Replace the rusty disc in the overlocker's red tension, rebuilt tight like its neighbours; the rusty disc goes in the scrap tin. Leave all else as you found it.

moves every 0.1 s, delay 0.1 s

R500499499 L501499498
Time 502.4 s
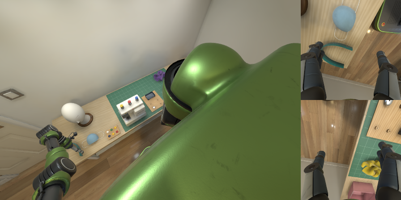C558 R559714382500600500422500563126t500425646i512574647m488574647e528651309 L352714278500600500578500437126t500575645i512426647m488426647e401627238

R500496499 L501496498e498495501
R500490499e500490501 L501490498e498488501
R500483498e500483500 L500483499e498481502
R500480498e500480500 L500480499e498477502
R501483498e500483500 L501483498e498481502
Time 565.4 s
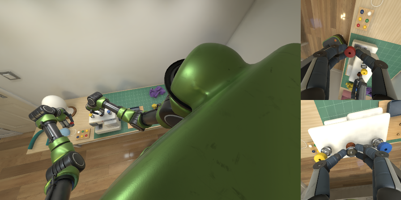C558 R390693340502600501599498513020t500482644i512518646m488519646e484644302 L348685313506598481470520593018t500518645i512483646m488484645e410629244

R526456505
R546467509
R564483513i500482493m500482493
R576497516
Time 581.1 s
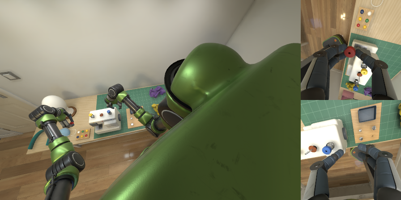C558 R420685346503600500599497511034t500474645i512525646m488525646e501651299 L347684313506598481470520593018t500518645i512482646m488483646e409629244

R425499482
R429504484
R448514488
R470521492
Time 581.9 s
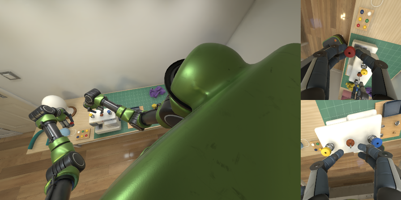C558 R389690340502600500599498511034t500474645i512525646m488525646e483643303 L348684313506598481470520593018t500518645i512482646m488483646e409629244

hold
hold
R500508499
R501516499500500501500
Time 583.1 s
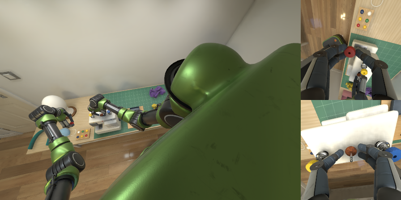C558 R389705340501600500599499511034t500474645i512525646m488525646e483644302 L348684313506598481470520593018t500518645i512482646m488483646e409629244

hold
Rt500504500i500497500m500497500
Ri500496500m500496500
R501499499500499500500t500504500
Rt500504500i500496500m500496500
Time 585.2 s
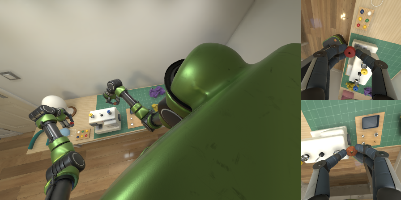C558 R426688361500600500599500516020t500482644i512518646m488519646e503651303 L348684313506598481470520593018t500518645i512482646m488483646e409629243

R548552525
R540561521500498500500
R533567517
R530570514501499500500
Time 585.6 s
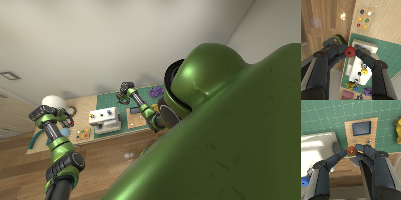C558 R442711370500600499598500518020t500482644i512518646m488519646e509652302 L347684313506598481470520593018t500518645i512482646m488483646e409629244

R527571513501499500500
R525571512
R522571511501498500500
R519569509
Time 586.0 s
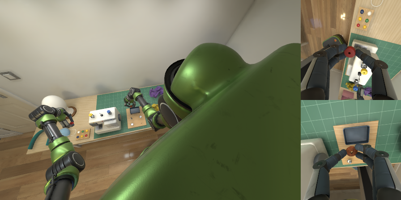C558 R450733374500600499598500519020t500482644i512518646m488519646e509651306 L347684313506598481470520593018t500518645i512482646m488483646e409629244

R514558505
R508544502t500519492i500483493m500482493
R504525500
R502511499
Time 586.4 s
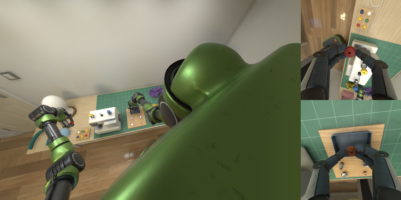C558 R453750375500600500598500520020t500482644i512518646m488518646e505648315 L348684313506598481470520593018t500518645i512482646m488483646e409629243

hold
hold
R500499498
hold
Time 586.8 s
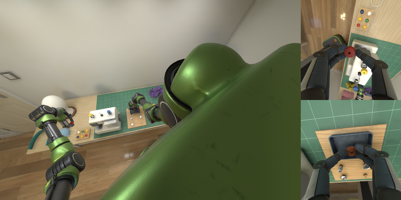C558 R453751375500600500598500520020t500482644i512518646m488518646e505647315 L348684313506598481470520593018t500518645i512482646m488483646e409629244

R500499499
hold
R501502499
R500509500
R500515501
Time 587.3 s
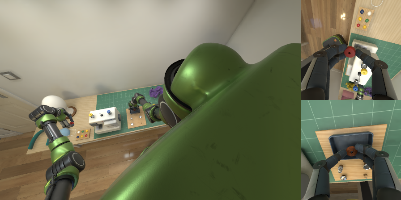C558 R453753375500600500598500520020t500482644i512518646m488518646e504647317 L348684313506598481470520593018t500518645i512482646m488483646e409629244

R500518501
R501514500
R501508499
hold
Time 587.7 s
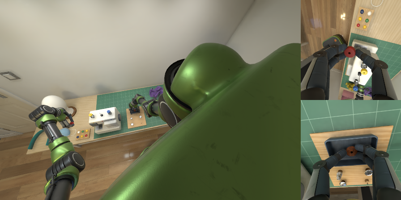C558 R453758376500600500598500520020t500482644i512518646m488518646e500642324 L348685313506598481470520593018t500518645i512482646m488483646e409629243

hold
hold
hold
hold
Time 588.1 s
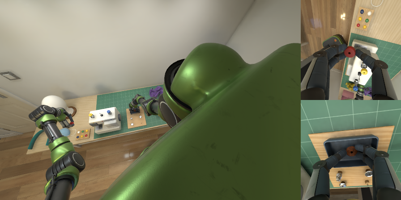C558 R453758376500600500598500520020t500482644i512518646m488518646e500642325 L348684313506598481470520593018t500518645i512482646m488483646e409629243

hold
R500498498
R500497497
Rt500518493m500481492
hold
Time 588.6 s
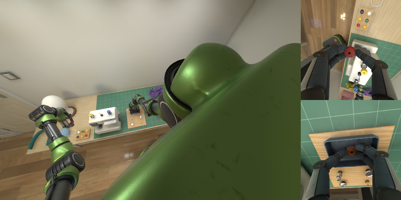C558 R453758375500600500598500520020t500482644i512518646m488518646e500642324 L348684313506598481470520593018t500518645i512482646m488483646e409629243

hold
hold
Rt500515495i500487495m500487495
R500498499500499500500t500505499i500496499m500495499
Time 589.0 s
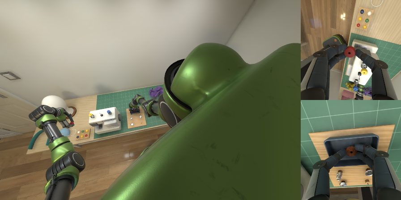C558 R453758376500600500598500520020t500481645i512518646m488518646e500642324 L348684313506598481470520593018t500518645i512482646m488483646e409629243

Rt500499500i500501500m500501500
R501497499t500498499i500502500m500502500
R501490499500499500500t500497499i500503500m500503500
R501480497t500497500i500504500m500503500
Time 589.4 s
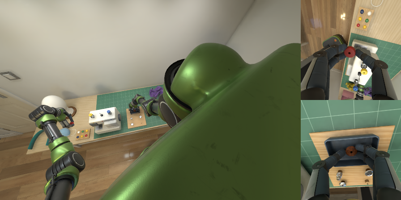C558 R453757376500600500598500521025t500478644i512520646m488520646e501643323 L348684313506598481470520593018t500518645i512482646m488483646e409629243

R500469490500500500500t500498500m500503500
R499463479500501500500i500503500m500503500
R498470461500503499500t500498500i500503500m500503500
R496482445500504499500t500498501
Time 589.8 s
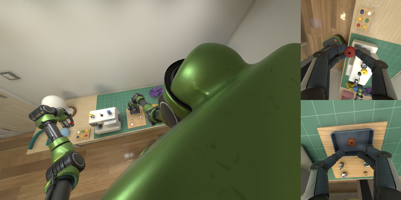C558 R453747370500600500598500520031t500476644i512524646m488524646e508650307 L348684313506598481470520593018t500518645i512482646m488483646e409629243

R494493434500505498500t500498501
R493498431501505499500
R494501433501505499500
R495505438500504499500t500499500
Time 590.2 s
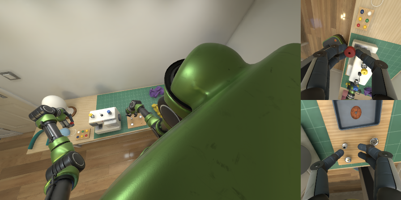C558 R450746345503600501599497514034t500474645i512525646m488525646e517655289 L347684313506598481470520593018t500518645i512482646m488483646e409629244

R497511454500503499500
R498516471
R500513486
R500508495
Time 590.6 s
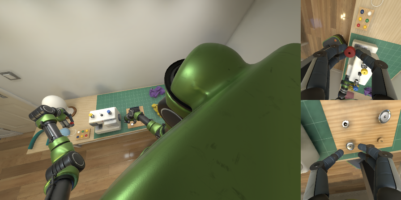C558 R449750336504600501599496512035t500473645i512525646m488525646e521655284 L347684313506598481470520593018t500518645i512482646m488483646e409629244

hold
Li500513495
hold
hold
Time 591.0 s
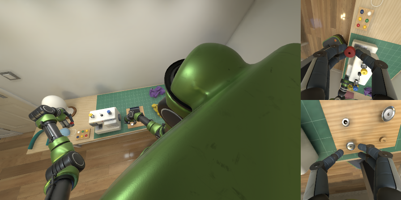C558 R449751336503600500599497512035t500473645i512525646m488525646e521655284 L347684313506598481470520593018t500518645i512483646m488483646e409629244

hold
hold
R500500500
hold
hold
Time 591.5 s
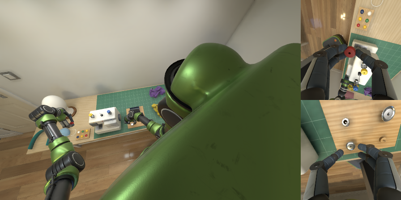C558 R449751336503600500599497512035t500473645i512525646m488525646e521655284 L347684313506598481470520593018t500518645i512483645m488483646e409629244

hold
R501507500
R500515501
R500521501
R500521500
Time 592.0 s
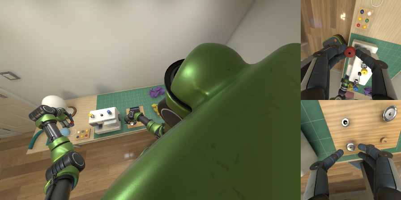C558 R449754336503600500599496512035t500473645i512525646m488525646e519655287 L347684313506598481470520593018t500518645i512483645m488483646e409629244

R501515500
R501507499
hold
hold
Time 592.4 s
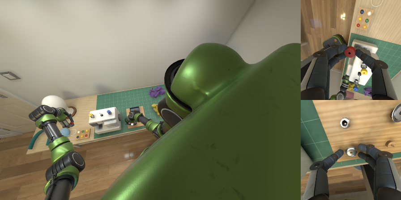C558 R449759336503600500599497512035t500473645i512525646m488525646e517655288 L347684313506598481470520593018t500518645i512483645m488483646e409629244

R500499498t500504500i500497500m500497500
R499500498t500510500i500491500m500496500
Rt500504500
R500500499500499500500t500505500i500496500m500496500
